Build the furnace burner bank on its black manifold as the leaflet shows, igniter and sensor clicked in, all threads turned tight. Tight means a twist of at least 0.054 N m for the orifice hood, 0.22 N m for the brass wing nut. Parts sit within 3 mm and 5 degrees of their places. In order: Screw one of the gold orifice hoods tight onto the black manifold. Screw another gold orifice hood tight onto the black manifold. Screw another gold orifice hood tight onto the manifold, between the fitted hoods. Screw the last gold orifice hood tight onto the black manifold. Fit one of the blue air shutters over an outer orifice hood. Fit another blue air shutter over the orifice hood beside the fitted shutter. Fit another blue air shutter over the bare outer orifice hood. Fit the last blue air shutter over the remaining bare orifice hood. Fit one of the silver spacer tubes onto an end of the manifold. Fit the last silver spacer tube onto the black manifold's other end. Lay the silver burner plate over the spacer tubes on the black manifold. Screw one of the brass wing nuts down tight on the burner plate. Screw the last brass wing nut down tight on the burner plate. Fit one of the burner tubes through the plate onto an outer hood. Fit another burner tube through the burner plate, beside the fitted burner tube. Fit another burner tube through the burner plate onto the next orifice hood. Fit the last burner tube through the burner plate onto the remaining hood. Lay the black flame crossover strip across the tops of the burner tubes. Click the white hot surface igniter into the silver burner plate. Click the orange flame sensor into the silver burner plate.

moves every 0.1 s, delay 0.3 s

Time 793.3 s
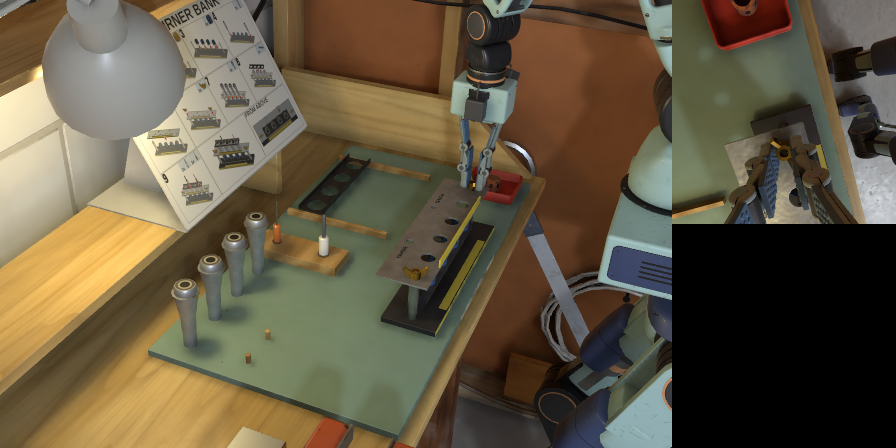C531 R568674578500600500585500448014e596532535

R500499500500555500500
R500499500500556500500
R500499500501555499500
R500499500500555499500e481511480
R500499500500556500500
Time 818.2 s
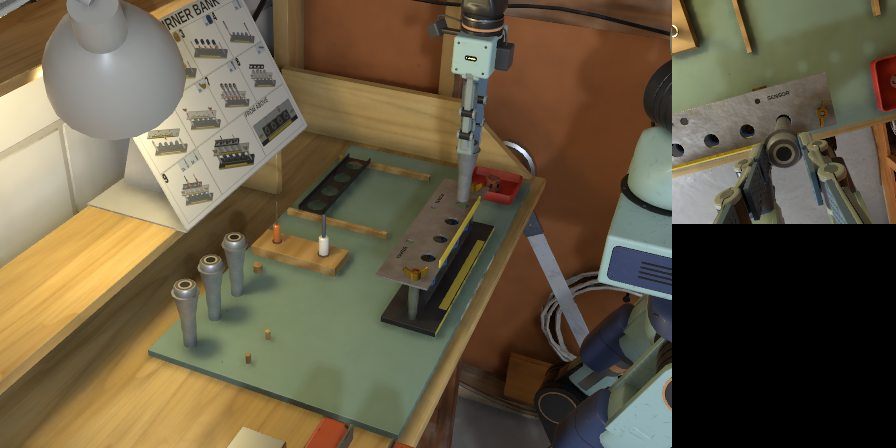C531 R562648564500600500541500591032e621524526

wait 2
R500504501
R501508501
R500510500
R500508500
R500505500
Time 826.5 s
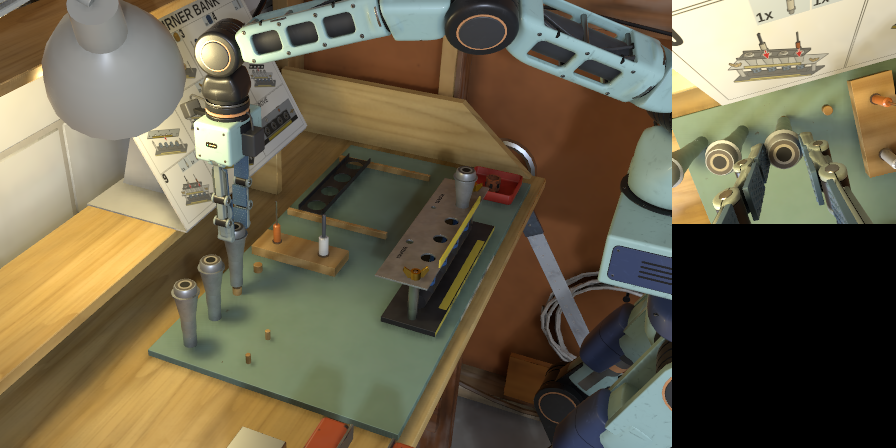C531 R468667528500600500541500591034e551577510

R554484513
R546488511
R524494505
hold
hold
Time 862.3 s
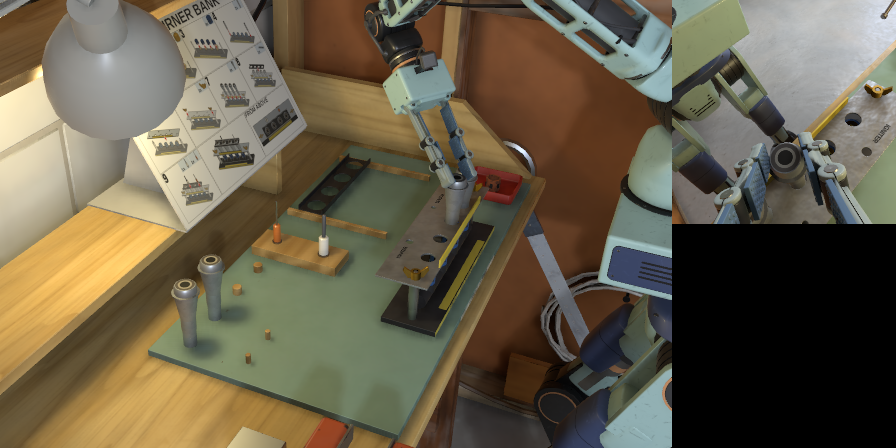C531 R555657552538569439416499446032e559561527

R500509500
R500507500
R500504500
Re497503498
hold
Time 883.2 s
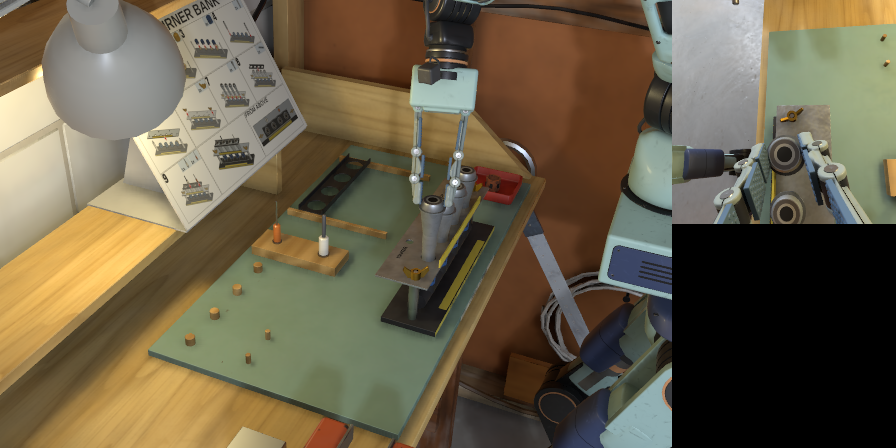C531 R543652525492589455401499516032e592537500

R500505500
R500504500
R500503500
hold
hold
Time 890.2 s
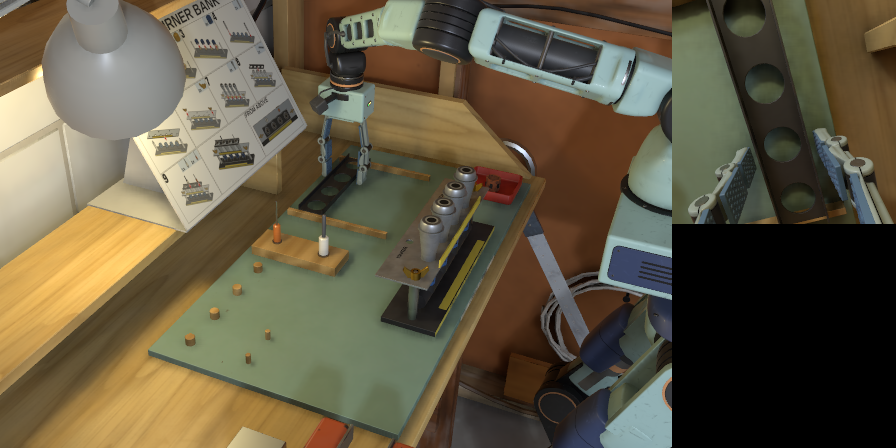C531 R512695622500600500409500540063e547596547

R500500500500500500490
R500500500500500500490
R501494500500500500490
R501482498
R505468492
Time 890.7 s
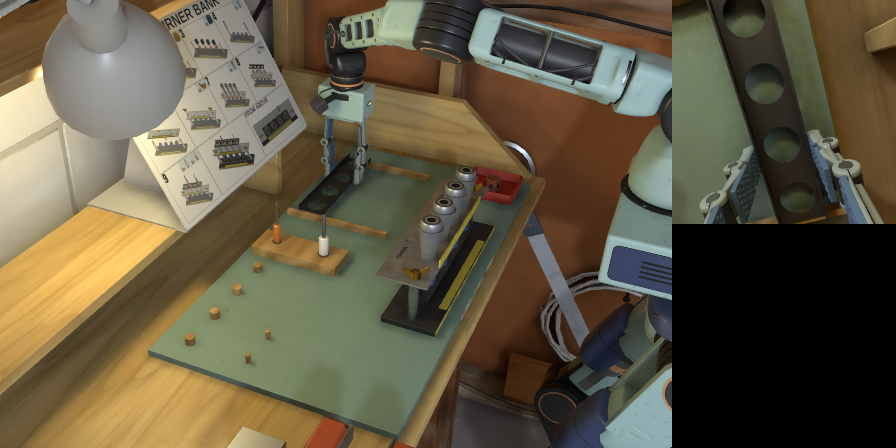C531 R512695622500600500409500540049e547596547

R510458483
R516457473
R521463464
R525470459
R527473456e512469456
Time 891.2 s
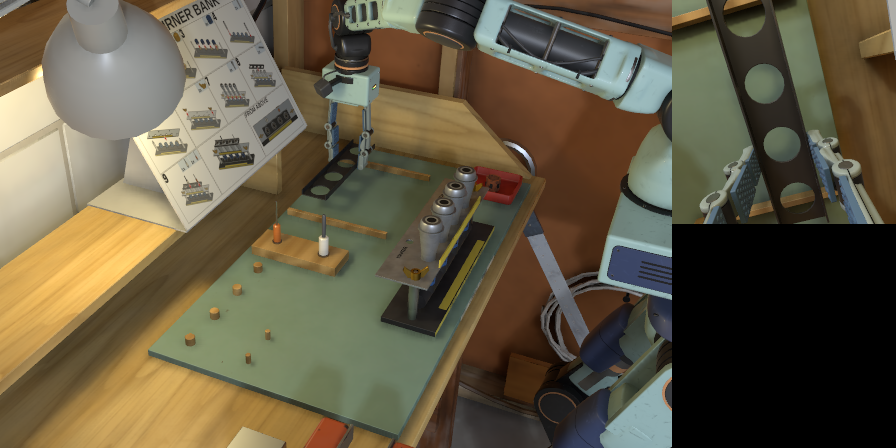C531 R514683619499600501409499540049e548587541

R527475455
R527476455
R527476455
R527476455
R527476456
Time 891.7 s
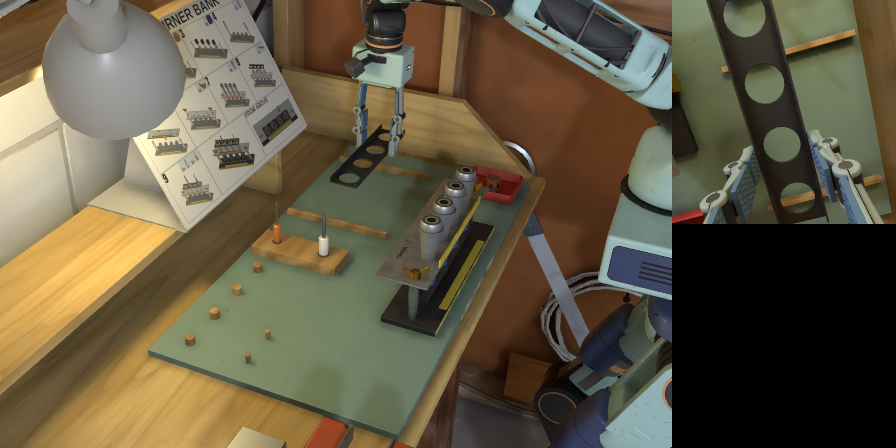C531 R528666598498600501409498541049e555567518

R527476455
R528477455e536481460
R528479455e538486459
R525489458
R522506463
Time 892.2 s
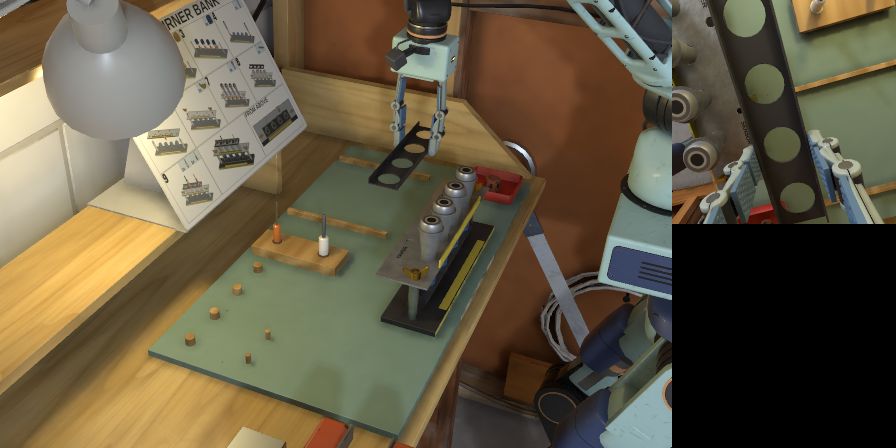C531 R543653574498600501409498541049e573552496

R515518474
R508523487
R502517496
R501508500
R500501500
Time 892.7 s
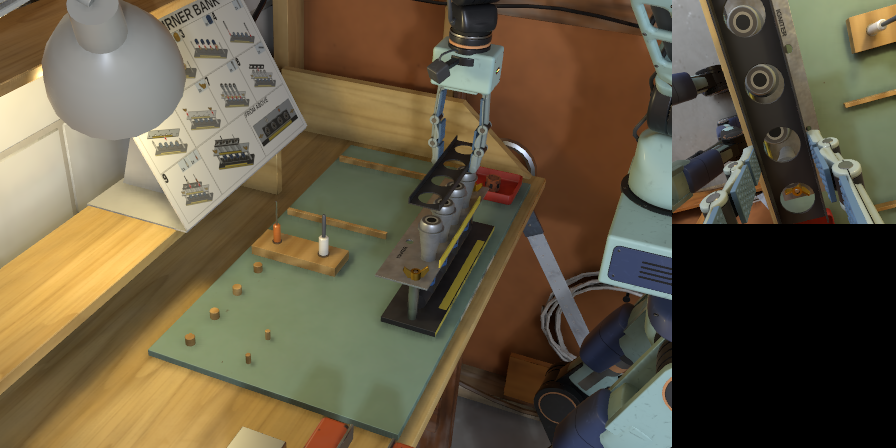C531 R556652553499600501409499541049e590548479

hold
hold
hold
hold
hold
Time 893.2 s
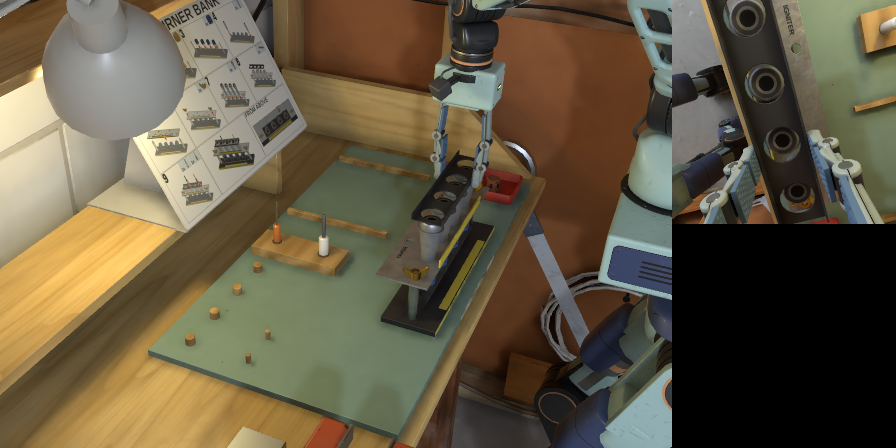C531 R557657552499600500409499541049e588549479

R500504500
R500507499
R500508500
R500507500
hold
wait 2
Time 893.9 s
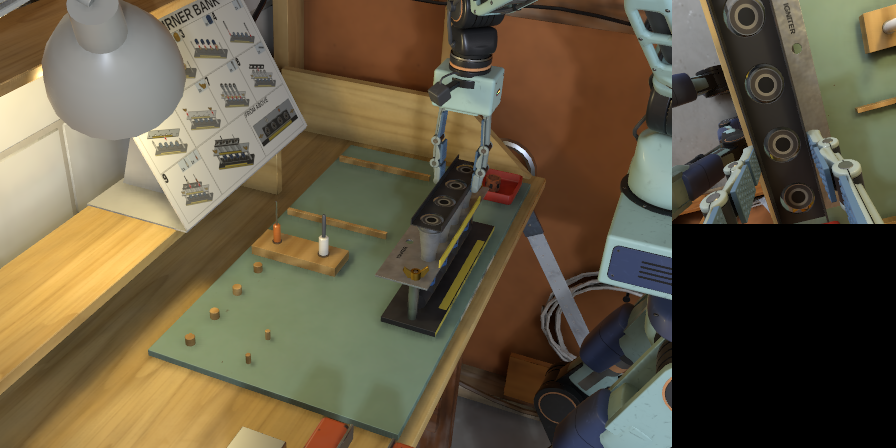C531 R557659552500600500409499541049e587550479

R500504500
R500507500
R500505500
hold
hold
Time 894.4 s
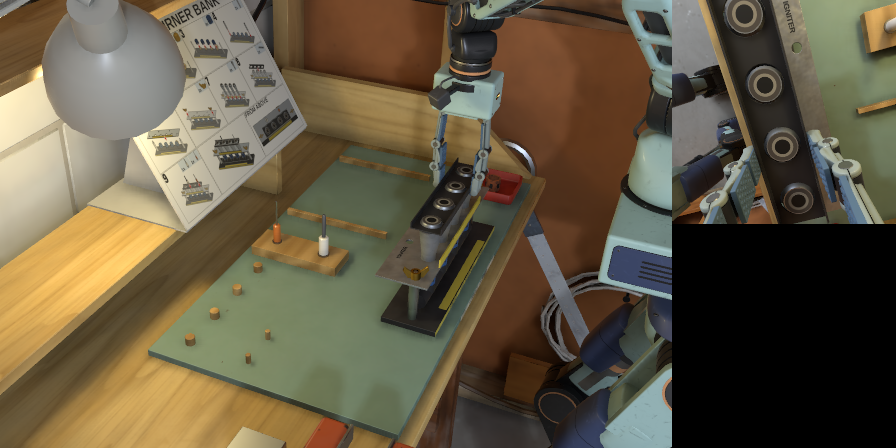C531 R557661552499600500409499541049e586550480

hold
R500500500500500500514
hold
hold
hold
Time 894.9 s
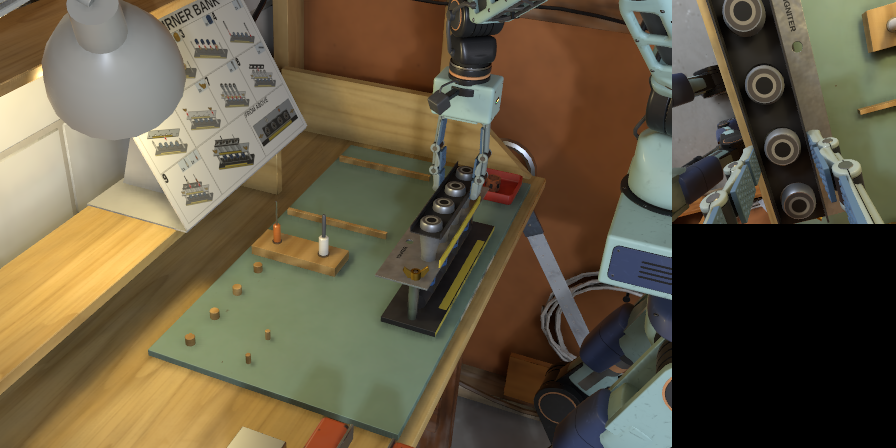C531 R557662552499600501409499541049e586550480

hold
hold
R500489500
R498477500
R490469500
R479469500500500500466
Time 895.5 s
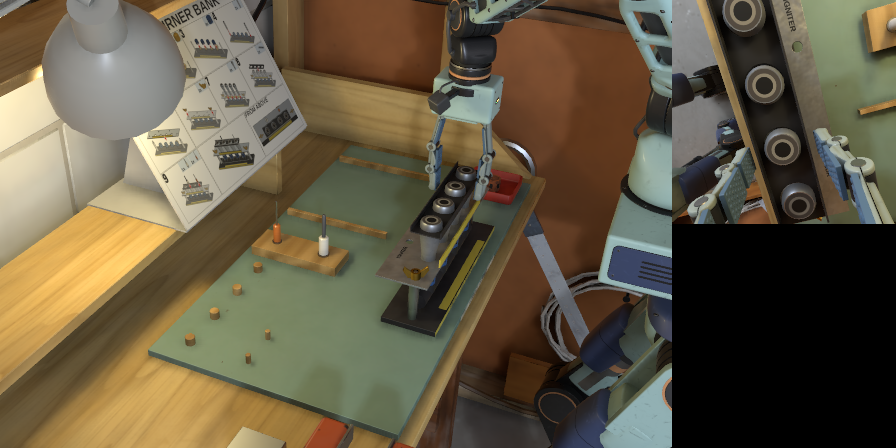C531 R557662552499600501409499541063e586550480

R464484500
R453502500
R447512500
R445512500
R446511500
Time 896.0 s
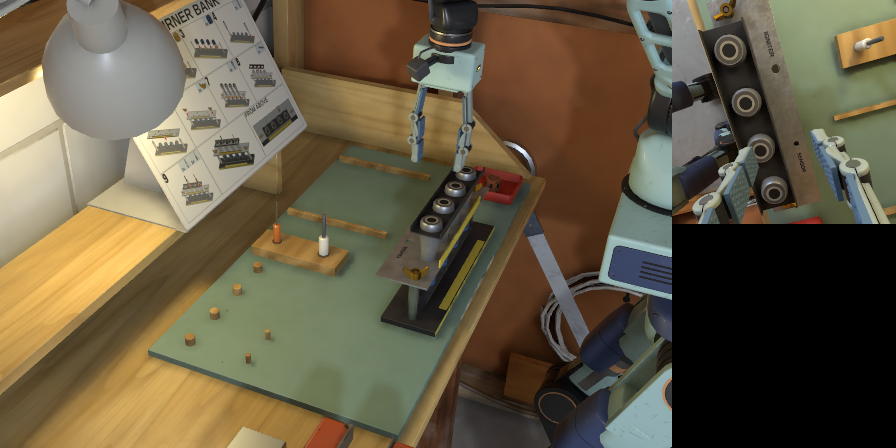C531 R545649552499600501409499541052e588550478

R446512500
R446513500
R450515500
R464525500
R479535500
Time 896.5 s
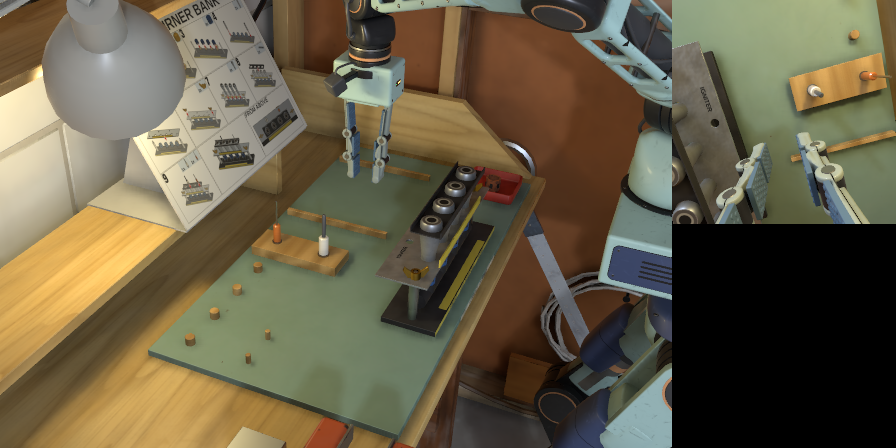C531 R516656551500600501409500541029e571561484

R490540499500500501500
R497541500
R500533500
R501523500e495512498
R500512500
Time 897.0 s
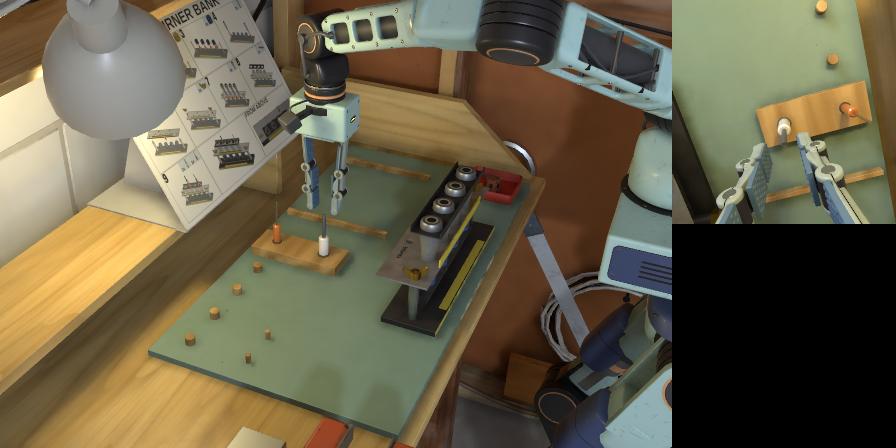C531 R502673550501600500409500540029e559574489

hold
R500500500
hold
R500501500
R500508500
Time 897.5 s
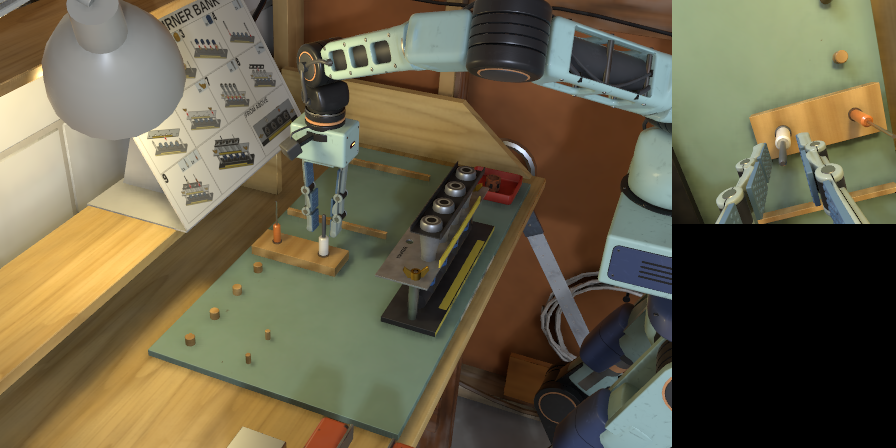C531 R502681551500600500409500541029e557580488

R500516500
R500520500
R500519500
R500516500
R500511500
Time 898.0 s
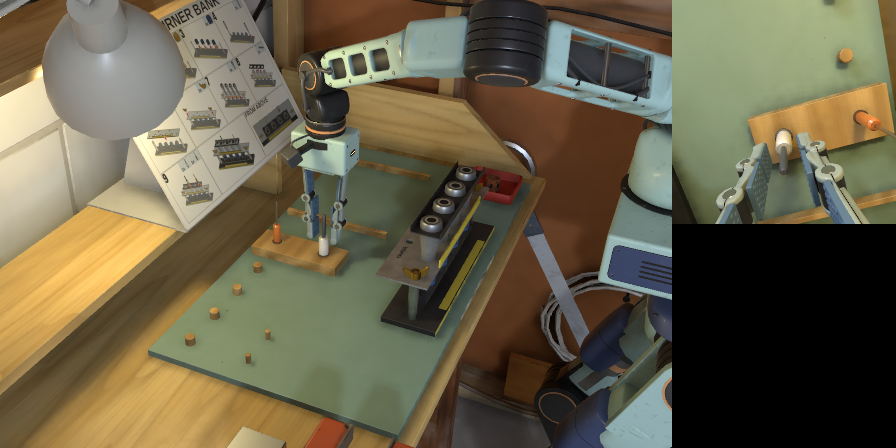C531 R502686551500600500409500540029e556581489

R500506500
hold
hold
hold
R500500500500500500471
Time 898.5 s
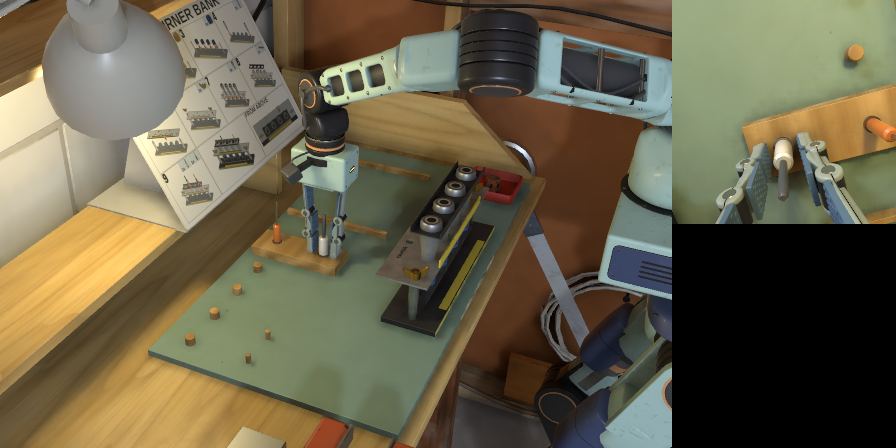C531 R502692551500600501409500540029e554585489

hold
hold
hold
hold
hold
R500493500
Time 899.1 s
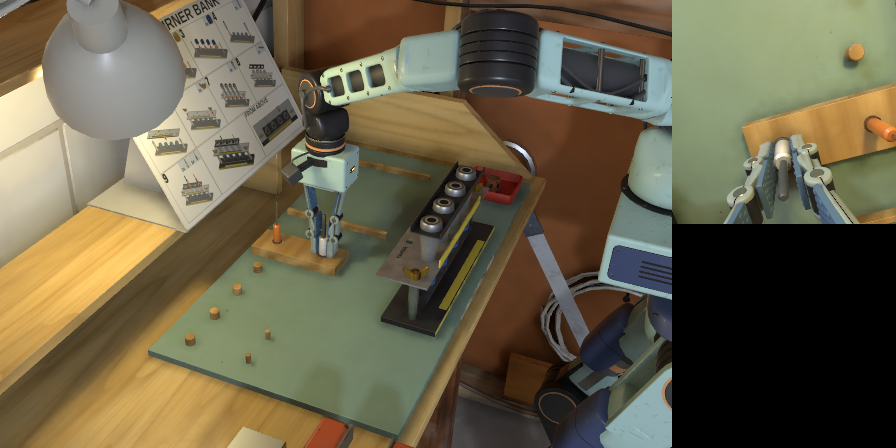C531 R502692551500600501409500540016e554585489

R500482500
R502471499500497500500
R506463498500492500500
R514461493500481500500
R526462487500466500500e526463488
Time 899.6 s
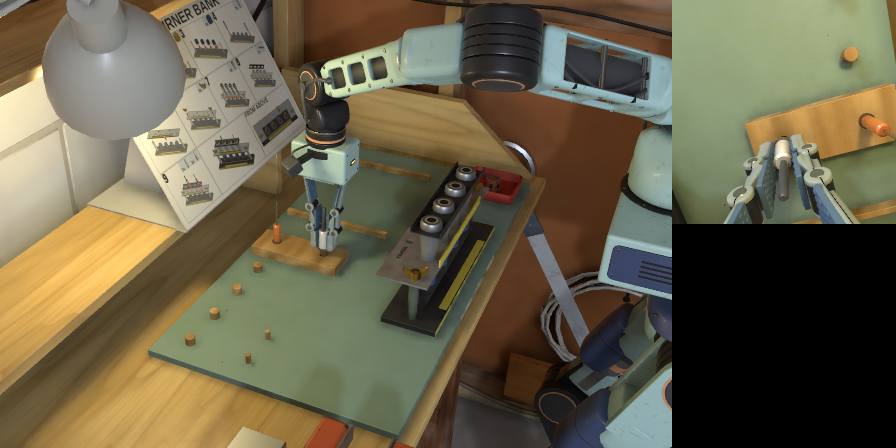C531 R502687550499600501408499540016e555583489

R535465482500454499500
R539470480500448499500
R540474480500446499500
R540478481500447499500
R537490482501450499500
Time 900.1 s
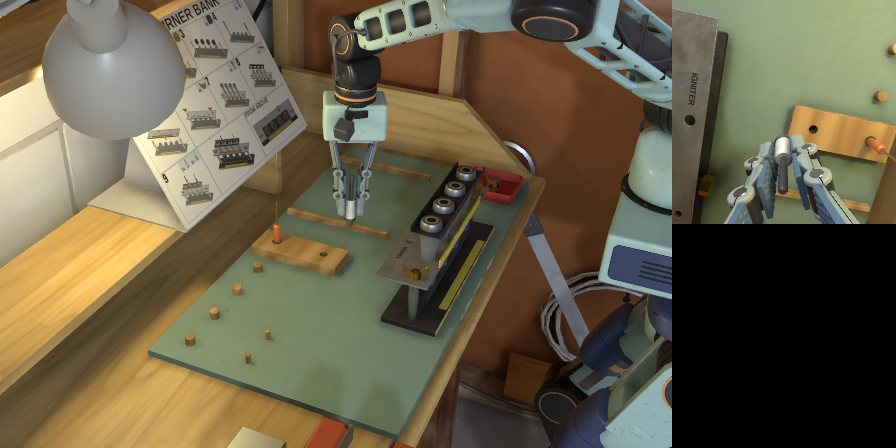C531 R515667545498600500401498483015e568565484

R532507484501456499500
R523518487500468498500
R511522494500485499500
R503517499500495500500
R501508500
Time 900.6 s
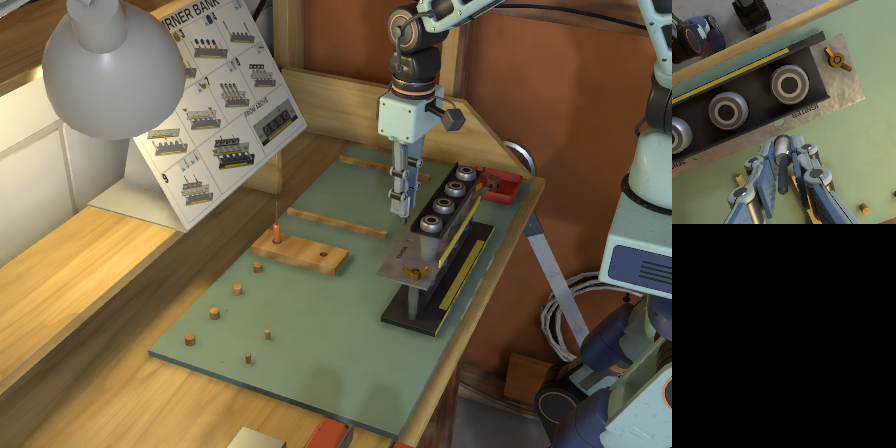C531 R535663536499600500452500412015e589543487

R501501500500500500500
hold
hold
hold
hold
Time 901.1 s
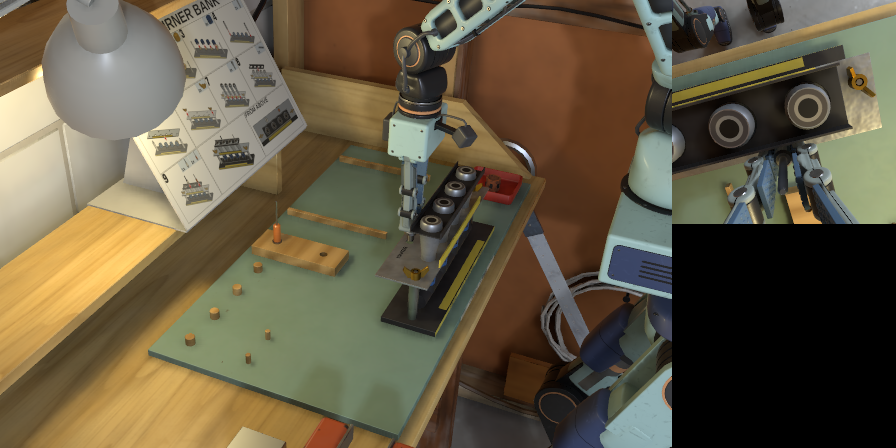C531 R537669535499600500460500409015e588543488

hold
R499504500
R499509500
R499510500
R500508500
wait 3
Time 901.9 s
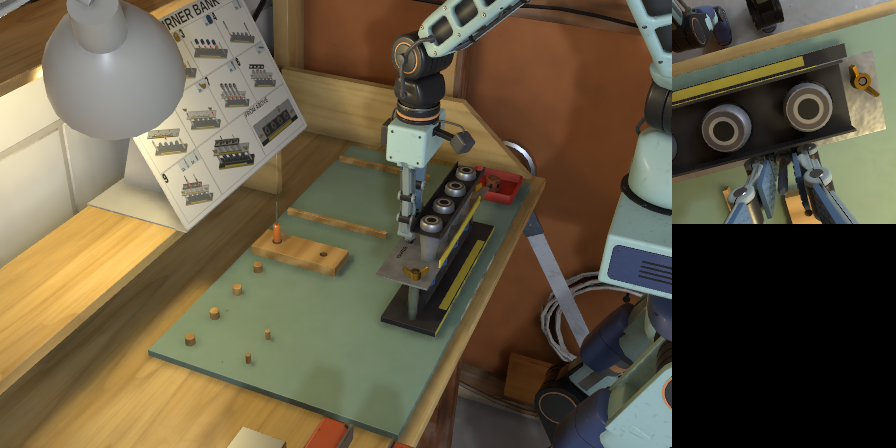C531 R536672535500600500459500409015e586545488

R500505500
R500510500
R500514500
R499517500
R500515500
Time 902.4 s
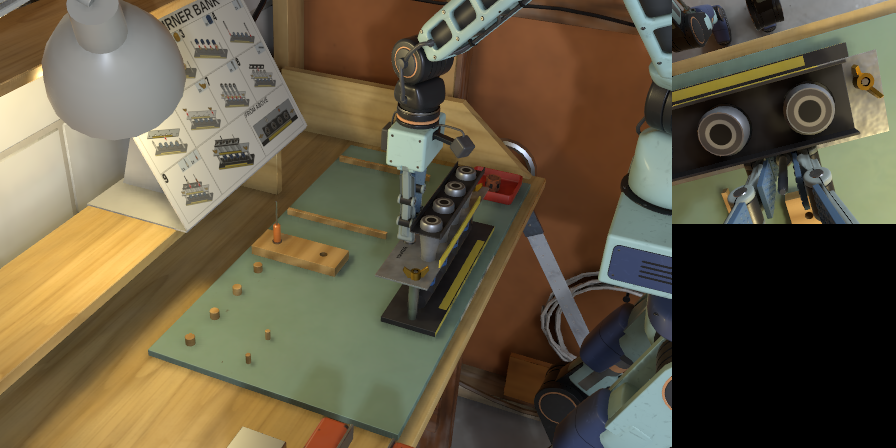C531 R536673535499600500459500409015e585545488

R500513500
hold
hold
R500507500
R500504500
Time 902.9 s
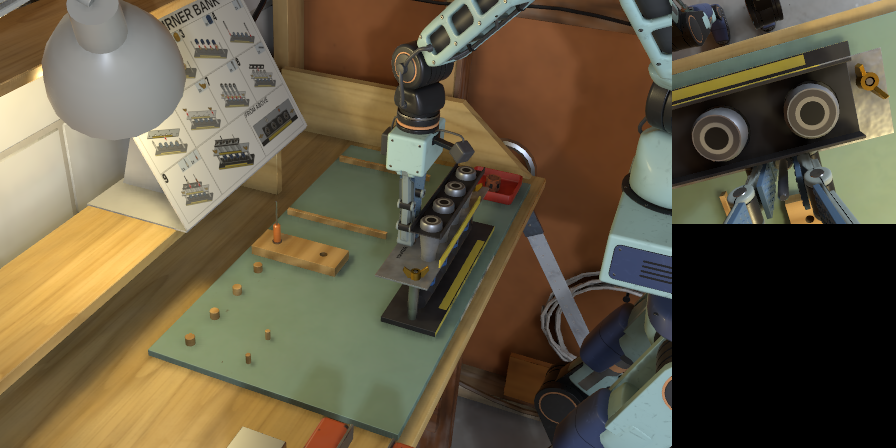C531 R536675535499600500459500409015e583546489

R500501500
R500498500
R500497500
hold
hold
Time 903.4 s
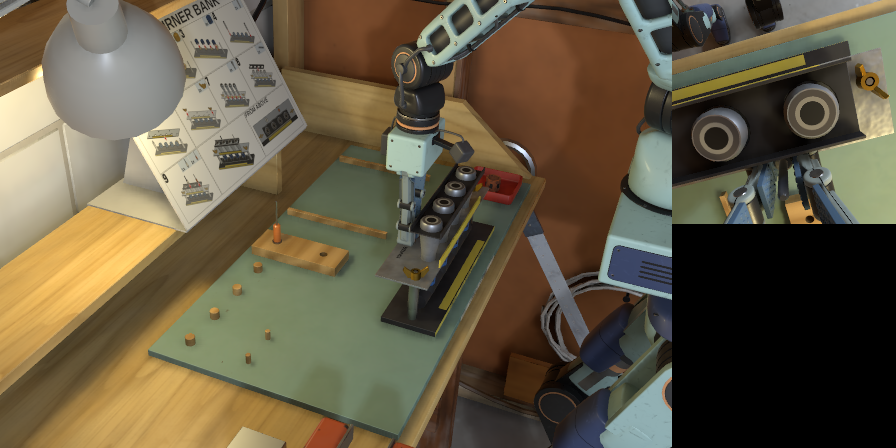C531 R536675535499600500459500409015e584546489

R500497500500500500513
hold
hold
hold
hold
hold
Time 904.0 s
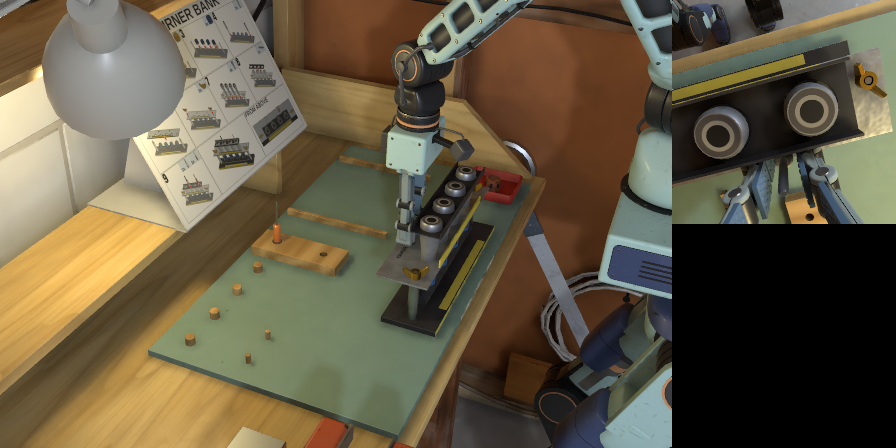C531 R536674535499600500459500409028e584546489

hold
R500488500
R499475500500502500500
R493468503500512500500e512496493
R485472507500525499496
R476487512500539499500
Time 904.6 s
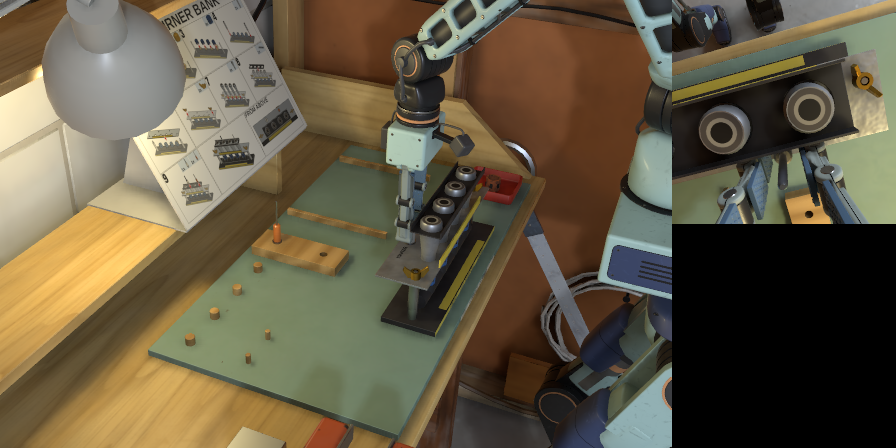C531 R536670535499600500459500409029e585545489

R470503515500549500500
R468511516500554500500
R468512515500554500500
R468511516500554501500
R468511516500554501500
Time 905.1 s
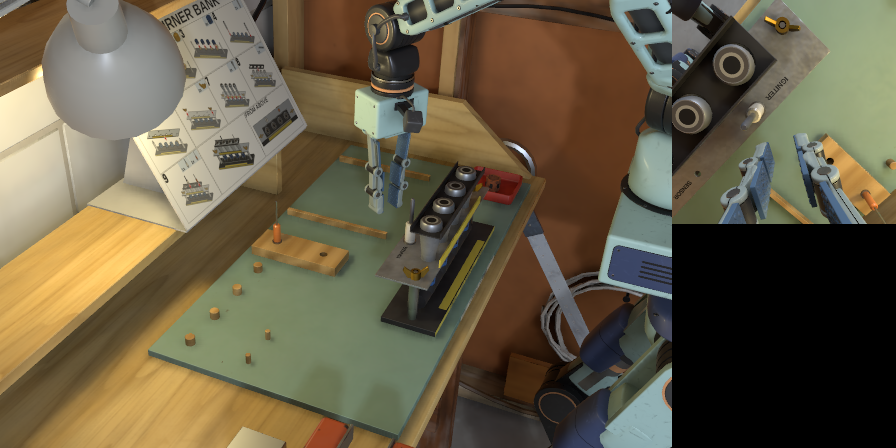C531 R523664541500600501408500461025e577555482

R469511515500554501500
R468511515500554501500
R468511515500553501500
R468511516500554501500
R469511516500554501500
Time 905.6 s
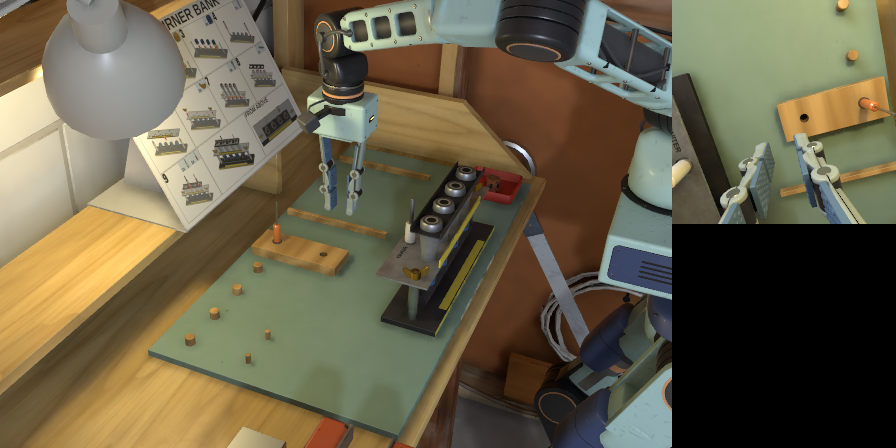C531 R507669548500600500413500549025e564571483

R469511516500554501500
R469511515500552501500
R472512513500547501500
R480514510501535501500
R488515506500521501500
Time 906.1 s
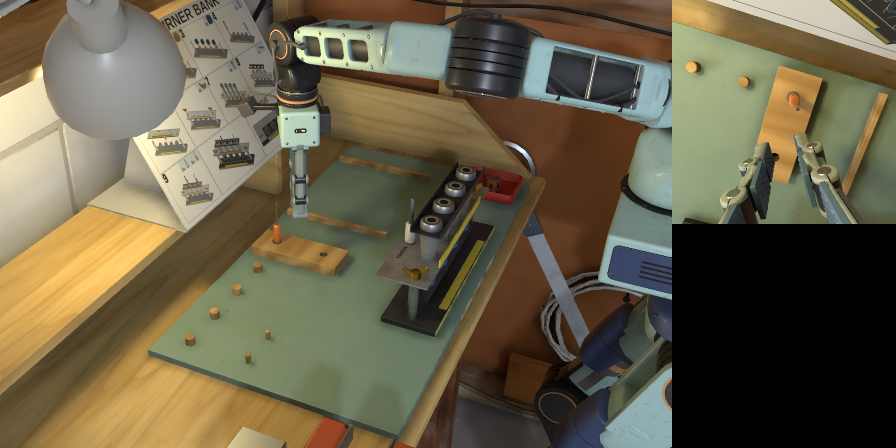C531 R490675555501600500495500600025e552588493

R494510503500510501500
hold
hold
hold
R500508500500500501500
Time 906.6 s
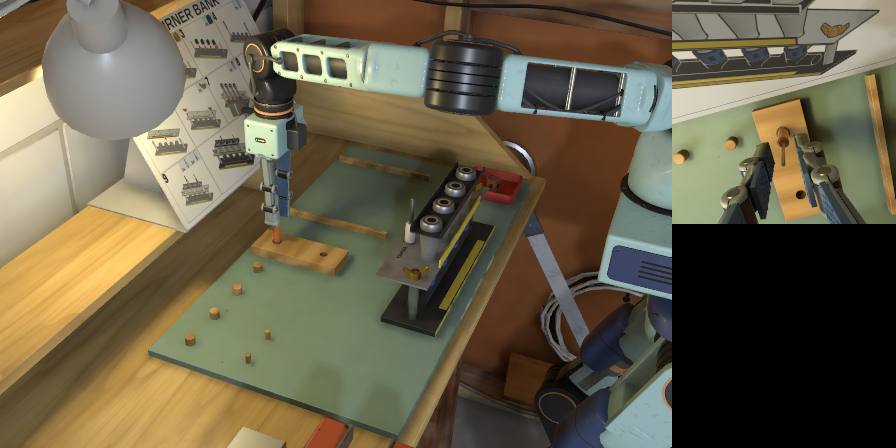C531 R482681559501600500540499592025e547597501

R500517500e499511497
R501521500
R500520500
R500516500
R500511500
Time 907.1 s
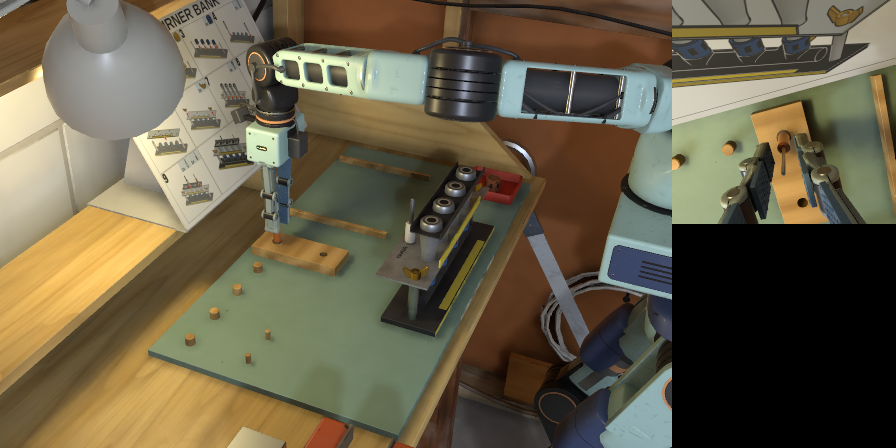C531 R482686559500600500540500592025e546599500

R500505500
hold
hold
R500500500500500500475
hold
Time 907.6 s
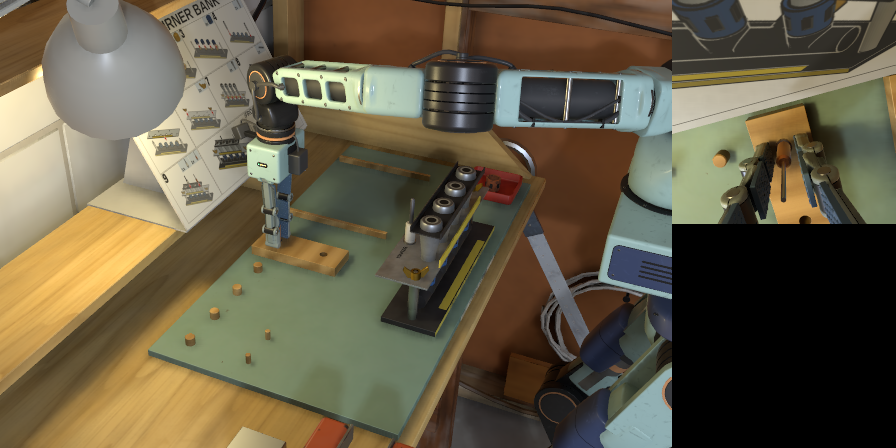C531 R482692559500600500540500592025e546603501

hold
hold
hold
hold
R500498500
R500488500
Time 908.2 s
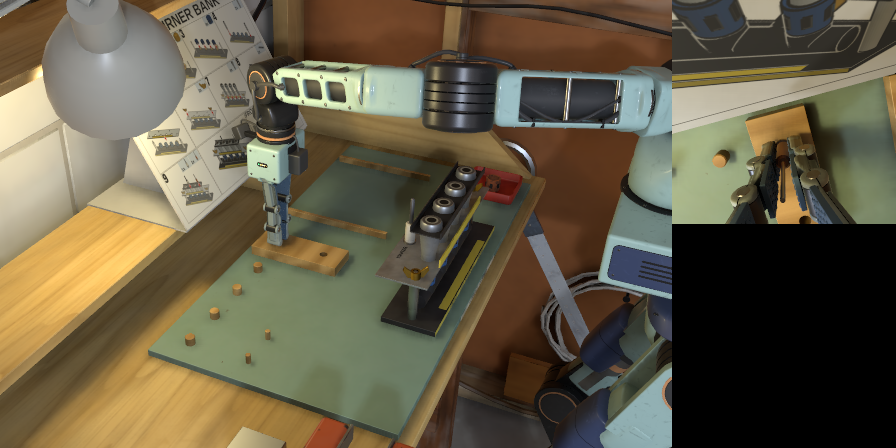C531 R482692559500600500540500592012e546603501

R502478500500498500500
R510476500500486500500
R520480500500472499500
R530484500500460499500
R537485500500451499500
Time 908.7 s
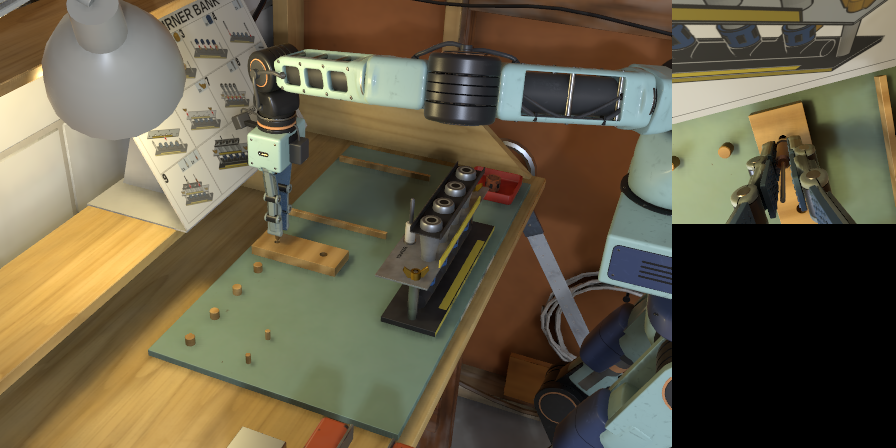C531 R483686559499600500537500593011e546600500

R540485500500446500500e514471484
R540485501500446499500e514472488
R539486501501447499500e515471491
R540486501501445499500
R540486500501446499500
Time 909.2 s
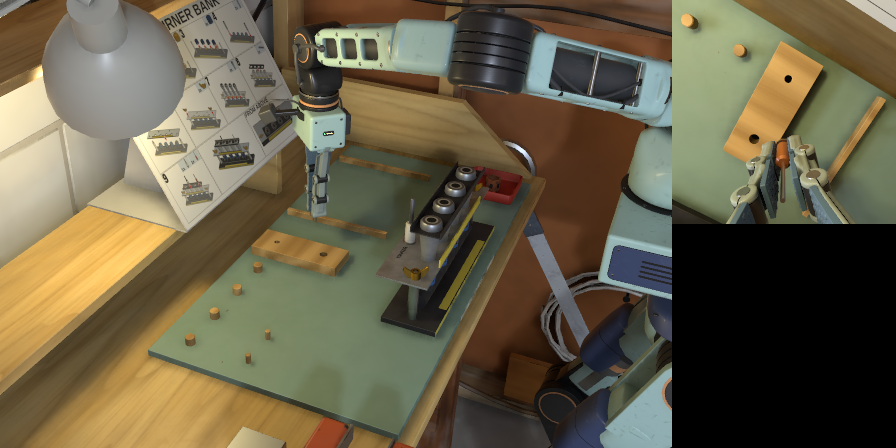C531 R501677560498600500455499589011e552586492

R539486501500446499500
R539486501500446499500
R539485501500446499500
R539485501501446499500e527464507
R539487501501447499500e529465510
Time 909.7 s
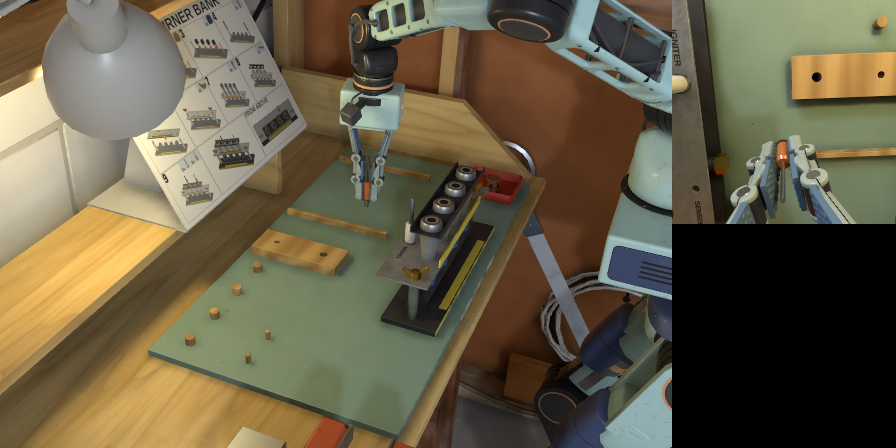C531 R522670561499600500400499508011e563567490

R538493501500448499500e530467515
R535500501500452499500e526473518
R524509501500467499500
R512515500500482499500
R504512500
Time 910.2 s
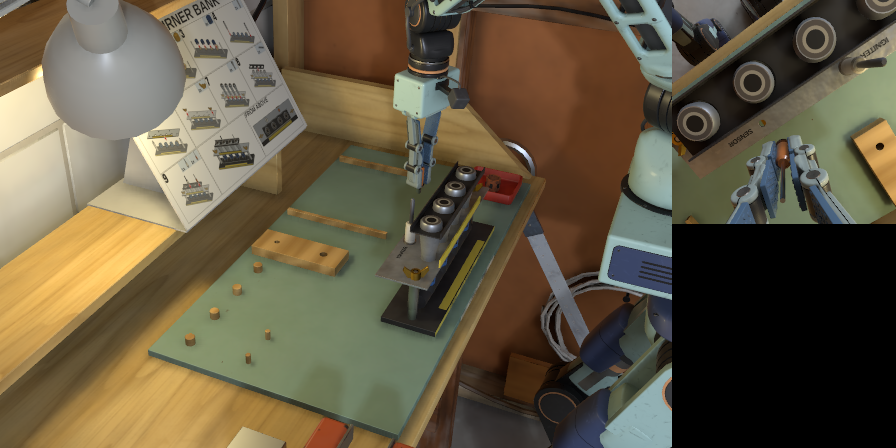C531 R544664562499600500439500421011e578547497

hold
hold
hold
hold
R500500500
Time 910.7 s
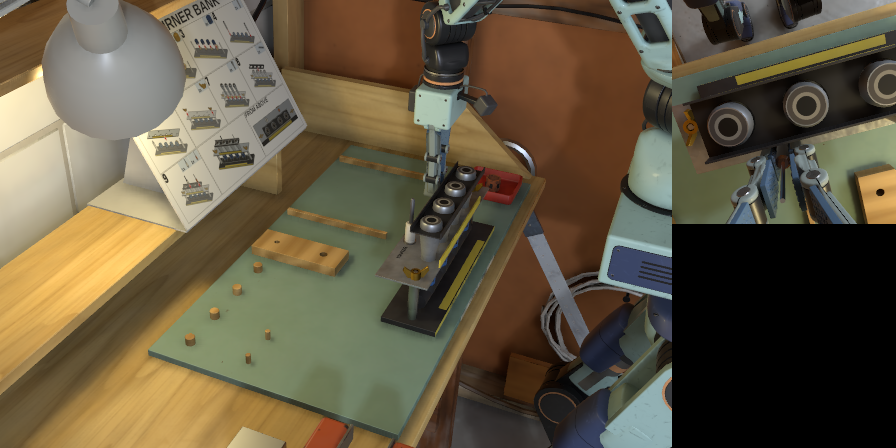C531 R549669562500600500459500409011e581543502

hold
R500500500500499500500
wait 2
R500505500
R500509500
R500509501
R500507500
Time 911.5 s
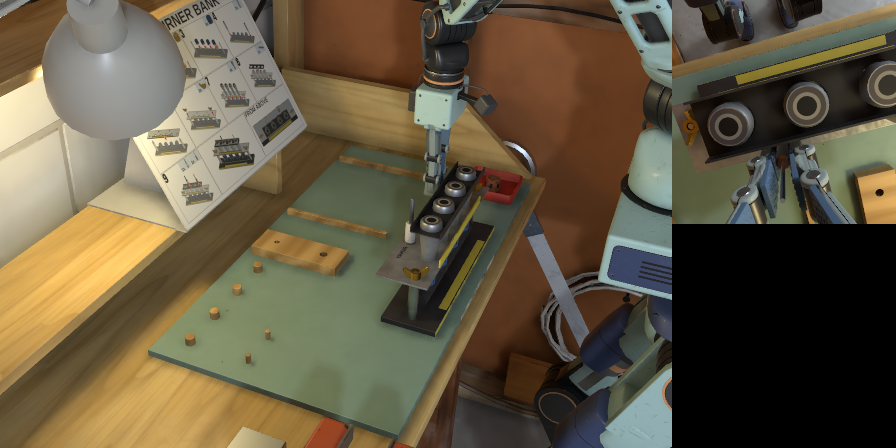C531 R549669562500600500460500408011e581543502

R500504500
R500502500
hold
hold
R500505500
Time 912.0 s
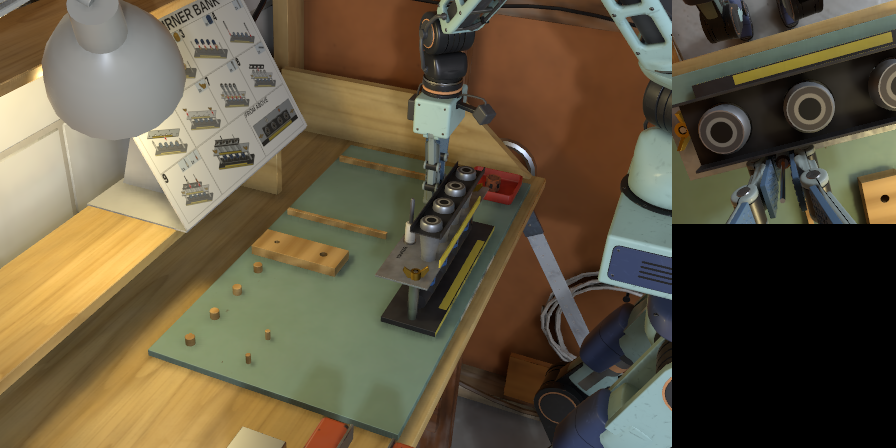C531 R549673562500600500460500408011e578545503

R500509500
R500511500
R500511500
hold
hold
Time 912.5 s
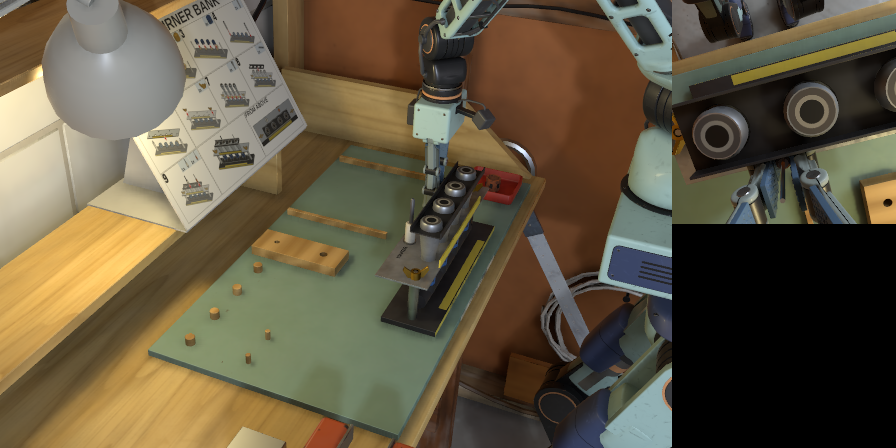C531 R549675562500600500460500408011e577546503

hold
R499504500
R499499500
R499497500
hold
hold
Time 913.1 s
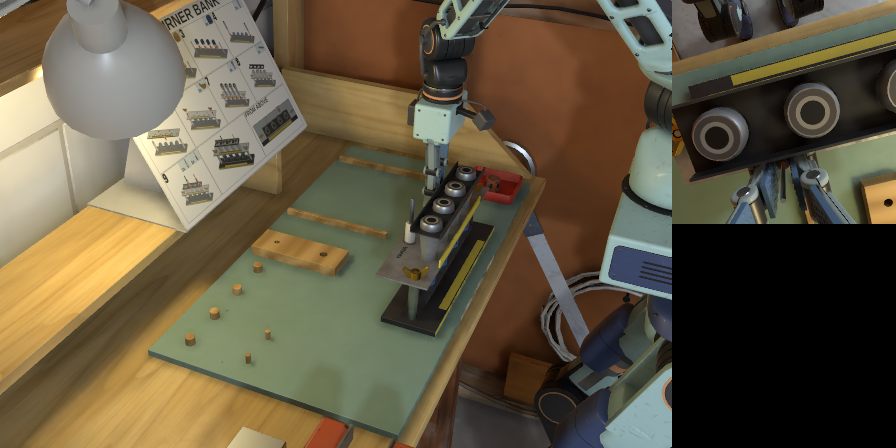C531 R549675562500600500460500408011e577546504

R499497500500500500513
hold
hold
hold
R501501500
hold
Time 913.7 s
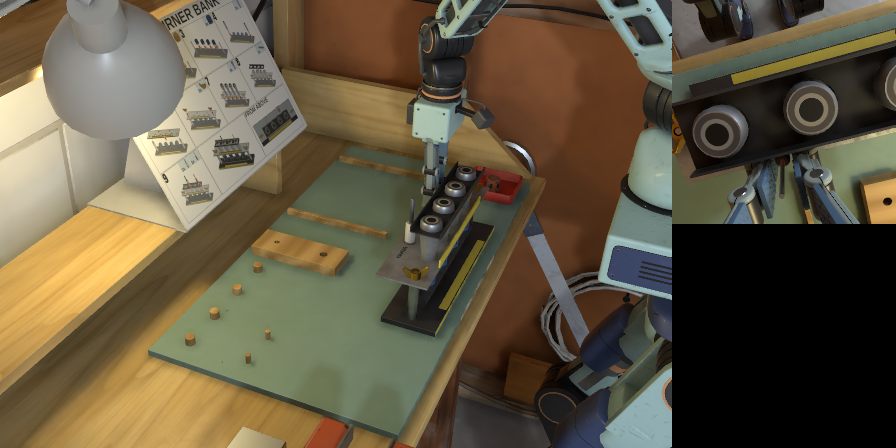C531 R548674562500600500460500408021e577545503

hold
hold
R500487500
R499473500
R496459502
R491451504500500500540
